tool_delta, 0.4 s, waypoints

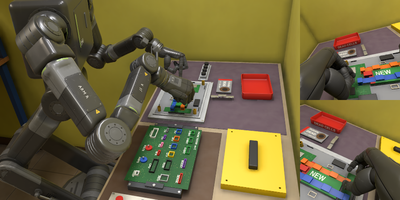R 66 589 936, 11 93 35, 97 -3 -24, 13, tips 14 26 125, 16 65 126, 6 43 70, -9 40 61, -21 38 55. L 67 580 1102, 22 88 -41, -97 25 3, 0, tips 21 -44 80, 18 -46 124, 6 -44 74, -10 -40 66, -22 -39 59. Base. Camera 636, -5 53 85, 100 10 0

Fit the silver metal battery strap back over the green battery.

R520529506510492449509t500495500i500507500m500500503r499500503l500500502 L500499500500500500500t500499499i500498501m500500500r500500500l500500500
